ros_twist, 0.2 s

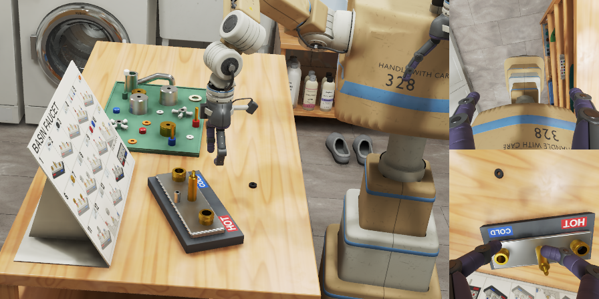R 401 -479 981, 0 -1 -100, 94 34 0, 52, tips 0 -39 140, 0 29 131. L 283 -8 1186, 0 0 -100, 0 -100 0, 126, tips 0 75 146, 0 -74 147. Base. Camera 1847 -322 1810, -87 -8 -48, -13 99 8

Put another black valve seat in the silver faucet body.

right_twist: {linear: {x: -0.135, y: 0.127, z: -0.115}, angular: {x: 0.00, y: 0.00, z: 0.00}}
right_gripper: {position: 0.037}
right_thumb: {thumb_x: 0.000, thumb_y: 0.036, thumb_z: -0.029}
right_index: {index_x: 0.000, index_y: -0.006, index_z: 0.003}
left_twist: {linear: {x: 0.002, y: -0.001, z: 0.000}, angular: {x: 0.00, y: 0.00, z: 0.00}}
left_gripper: {position: 0.126}
left_thumb: {thumb_x: 0.000, thumb_y: 0.000, thumb_z: 0.000}
left_index: {index_x: 0.000, index_y: 0.000, index_z: 0.000}
cmd_vel: {linear: {x: 0.000, y: 0.000}, angular: {z: 0.00}}
